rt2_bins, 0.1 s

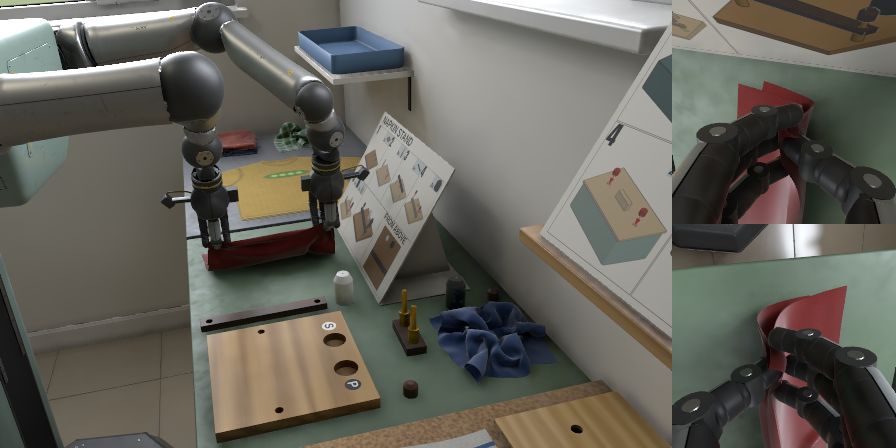R 377 116 79, -4 25 -97, -14 96 25, 0, tips 0 -11 143, 23 -1 144, 0 6 146, -23 -2 145. L 619 152 79, -4 24 -97, 15 -96 -24, 0, tips 0 8 142, 23 4 144, 0 -9 146, -23 1 145. Base. Camera 561 -1077 662, 6 90 -43, 99 -9 -6

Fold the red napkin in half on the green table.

0 129 118 120 125 128 128 255 128 128 128 128 128 128 128 128 128 128 128 128 129 119 120 128 128 128 255 128 128 128 128 128 128 128 128 128 128 128 128 128 128 128
